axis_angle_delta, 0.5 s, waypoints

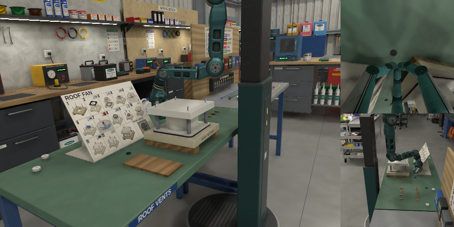R 342 138 864, -22 14 -97, -95 20 24, 5, tips 0 -11 153, 9 5 152, -9 5 153. Base. Camera -395 1247 1233, 51 -82 -26, -86 -51 -6

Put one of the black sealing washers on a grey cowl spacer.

position: -0.5 -0.6 -4.9; gripper: 0.5; index: 0.0 0.0 0.0; middle: 0.0 0.0 0.0
